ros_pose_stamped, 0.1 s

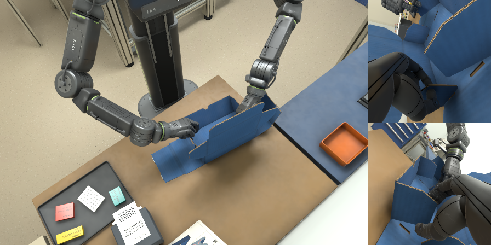R 492 -118 59, 17 35 -92, -4 94 35, 32, tips 12 17 104, 20 62 105, 5 62 105, -8 34 55, -18 33 50. L 555 87 44, 50 0 -87, -13 99 -7, 0, tips 15 -31 90, 16 -42 92, 5 -38 53, -8 -36 47, -18 -35 43. Base. Camera 893 -281 938, -45 17 -88, 45 89 -6
right_pose: {position: {x: 0.4924, y: -0.1179, z: 0.0594}, orientation: {x: -0.005, y: 0.980, z: 0.177, w: 0.087}}
right_gripper: {position: 0.0325}
right_thumb: {thumb_x: 0.0123, thumb_y: 0.0167, thumb_z: 0.1042}
right_index: {index_x: 0.0197, index_y: 0.0617, index_z: 0.1055}
right_middle: {middle_x: 0.0049, middle_y: 0.0618, middle_z: 0.1051}
right_ring: {ring_x: -0.0080, ring_y: 0.0341, ring_z: 0.0555}
right_little: {little_x: -0.0178, little_y: 0.0328, little_z: 0.0497}
left_pose: {position: {x: 0.5554, y: 0.0865, z: 0.0440}, orientation: {x: -0.073, y: 0.963, z: -0.017, w: 0.259}}
left_gripper: {position: 0.0000}
left_thumb: {thumb_x: 0.0146, thumb_y: -0.0312, thumb_z: 0.0902}
left_index: {index_x: 0.0162, index_y: -0.0424, index_z: 0.0919}
left_middle: {middle_x: 0.0053, middle_y: -0.0376, middle_z: 0.0529}
left_ring: {ring_x: -0.0082, ring_y: -0.0361, ring_z: 0.0467}
left_little: {little_x: -0.0184, little_y: -0.0353, little_z: 0.0429}
base: {forward: 0.0000, left: 0.0000, turn_left: 0.000}

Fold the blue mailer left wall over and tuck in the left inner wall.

right_pose: {position: {x: 0.4931, y: -0.1180, z: 0.0587}, orientation: {x: -0.004, y: 0.981, z: 0.176, w: 0.087}}
right_gripper: {position: 0.0282}
right_thumb: {thumb_x: 0.0123, thumb_y: 0.0207, thumb_z: 0.1042}
right_index: {index_x: 0.0197, index_y: 0.0577, index_z: 0.1055}
right_middle: {middle_x: 0.0049, middle_y: 0.0578, middle_z: 0.1051}
right_ring: {ring_x: -0.0089, ring_y: 0.0340, ring_z: 0.0557}
right_little: {little_x: -0.0176, little_y: 0.0329, little_z: 0.0498}
left_pose: {position: {x: 0.5566, y: 0.0872, z: 0.0409}, orientation: {x: -0.073, y: 0.963, z: -0.016, w: 0.257}}
left_thumb: {thumb_x: 0.0194, thumb_y: -0.0493, thumb_z: 0.0782}
left_index: {index_x: 0.0203, index_y: -0.0243, index_z: 0.0763}
left_middle: {middle_x: 0.0053, middle_y: -0.0376, middle_z: 0.0528}
left_ring: {ring_x: -0.0083, ring_y: -0.0354, ring_z: 0.0473}
left_little: {little_x: -0.0182, little_y: -0.0353, little_z: 0.0429}
base: {forward: 0.0000, left: 0.0001, turn_left: 0.000}
